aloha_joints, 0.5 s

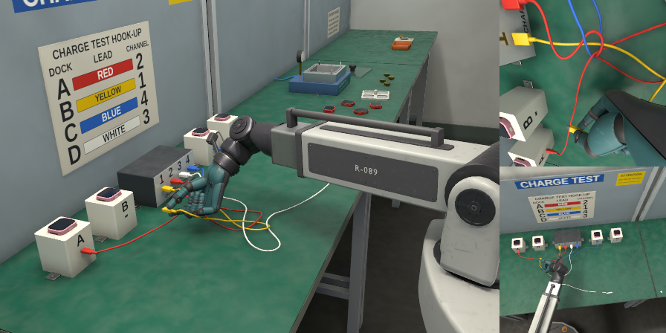R joints 36 86 55 48 -77 99, 638 -200 77, 77 63 -9, -9 -3 -100, 0, tips 17 46 121, 16 63 122, 7 34 72, -8 29 64, -17 31 57. Torso joints 568. Base. Camera 304 737 590, 15 -90 -40, -99 -15 -3
[0.620, 1.493, 0.055, 0.830, -1.338, 1.724, 0.00, 0.017, 0.046, 0.121, 0.016, 0.063, 0.122, 0.007, 0.034, 0.072, -0.008, 0.029, 0.064, -0.017, 0.031, 0.057, 0.568, 0.000, 0.000, 0.000]

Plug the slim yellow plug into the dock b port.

[0.602, 1.451, 0.073, 0.916, -1.312, 1.646, 0.00, 0.016, 0.055, 0.117, 0.016, 0.056, 0.120, 0.007, 0.033, 0.069, -0.008, 0.030, 0.063, -0.016, 0.031, 0.058, 0.568, 0.000, 0.000, 0.000]
